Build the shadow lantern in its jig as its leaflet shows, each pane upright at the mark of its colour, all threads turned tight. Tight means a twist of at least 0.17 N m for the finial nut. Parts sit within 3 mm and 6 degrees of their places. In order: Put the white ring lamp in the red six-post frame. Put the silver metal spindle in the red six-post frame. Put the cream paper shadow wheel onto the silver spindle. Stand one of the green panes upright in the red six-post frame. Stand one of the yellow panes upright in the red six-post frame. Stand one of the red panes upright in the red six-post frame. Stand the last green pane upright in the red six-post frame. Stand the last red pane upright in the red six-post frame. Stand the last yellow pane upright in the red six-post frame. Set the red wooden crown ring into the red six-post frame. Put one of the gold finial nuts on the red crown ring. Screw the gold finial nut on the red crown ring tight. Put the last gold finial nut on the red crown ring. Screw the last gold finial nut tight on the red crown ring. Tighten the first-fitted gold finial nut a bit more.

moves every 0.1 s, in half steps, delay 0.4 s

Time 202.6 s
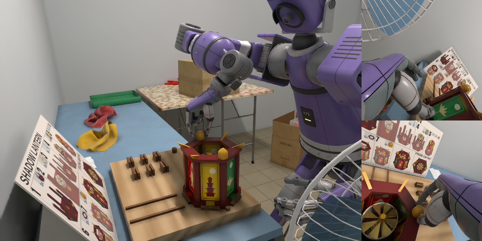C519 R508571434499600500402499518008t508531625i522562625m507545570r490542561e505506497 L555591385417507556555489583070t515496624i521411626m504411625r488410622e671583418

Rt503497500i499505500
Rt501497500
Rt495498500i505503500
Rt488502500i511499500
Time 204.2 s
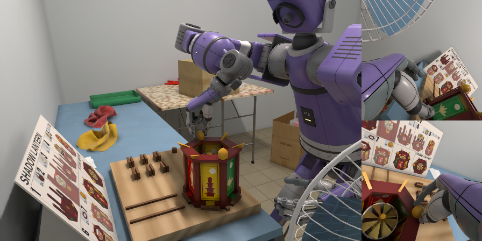C519 R508571434499600500402499518003t504534625i527559625m507545570r490542561e505506497 L555591385417507556555489583070t515496624i521411626m504411625r488410622e671583418

Rt510509497i494492497
Rt509511497
Rt505500500i498501500
Rt503498500i499504500
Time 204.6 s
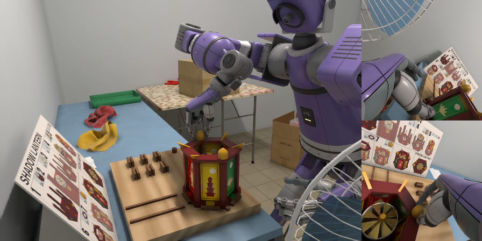C519 R508571434499600500402499518009t510530625i520562625m507545570r490542561e505506497 L555591385417507556555489583070t515496624i521411626m504411625r488410622e671583418

Rt502496500i499505500
Rt498498500i503503500
Rt491500500i509500500
Rt485505500i514496500
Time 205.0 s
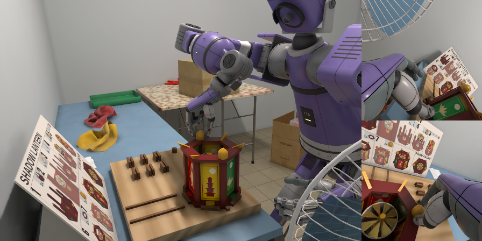C519 R508571434499600500402499518013t516527625i515565625m507545570r490542561e505506497 L555591385417507556555489583070t515496624i521411626m504411625r488410622e671583418

Rt486507500i513493500
Rt493508500i507493500
Rt501509499i499491499
Rt507511499i494490498
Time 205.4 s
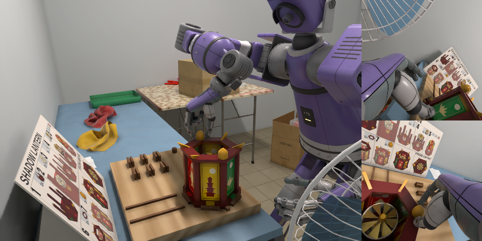C519 R508571434499600500402499518015t510525625i522567625m507545570r490542561e505506497 L555591385417507556555489583070t515496624i521411626m504411625r488410622e671583418

Rt508510499i494490498
Rt508505500i495493498
Rt509505499i495494497
Rt510505499i495494497
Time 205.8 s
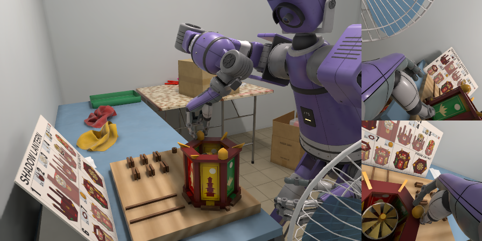C519 R508571434500600500402500518001t501535625i530558625m507545570r490542561e505506497 L555591385417507556555489583070t515496624i521411626m504411625r488410622e671583418

Rt511506498i494494497
Rt512506498i494494497
Rt512507498i494493497
Rt511509497i495492497
